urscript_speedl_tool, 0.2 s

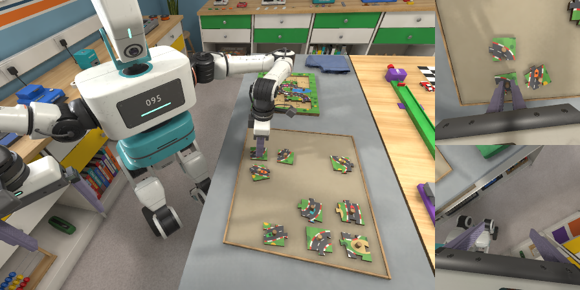R -367 433 209, 0 100 0, -81 0 -59, 128. L 108 599 546, 0 100 0, -18 0 -98, 18. Base. Camera 628, -6 71 70, 100 8 0

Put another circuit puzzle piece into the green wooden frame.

speedl(in_tool([0.000, 0.000, 0.000, 0.00, 0.00, 0.00]), a=5) # right
rq_move(0) # right
speedl(in_tool([0.000, 0.000, 0.000, 0.00, 0.00, 0.00]), a=5) # left
rq_move(254) # left
set_base([0.000, 0.000, 0.00])
